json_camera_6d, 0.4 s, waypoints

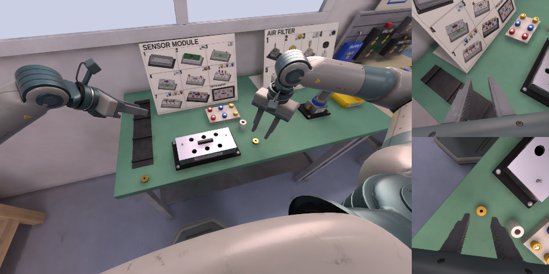R 218 -21 588, -1 60 80, -76 -52 39, 45. L -246 -101 555, 37 1 93, 83 45 -34, 34. Camera 1373, 0 -60 -80
{"right": {"position": [0.218, -0.021, 0.588], "rotation": [-0.652, 0.604, -0.459, -0.758, -0.525, 0.387], "gripper": 0.045}, "left": {"position": [-0.246, -0.101, 0.555], "rotation": [0.419, -0.895, -0.155, 0.829, 0.447, -0.337], "gripper": 0.034}}

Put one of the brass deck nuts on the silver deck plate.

{"right": {"position": [0.211, 0.013, 0.625], "rotation": [-0.652, 0.608, -0.452, -0.758, -0.520, 0.394], "gripper": 0.045}, "left": {"position": [-0.246, -0.100, 0.555], "rotation": [0.418, -0.895, -0.156, 0.829, 0.446, -0.338], "gripper": 0.034}}
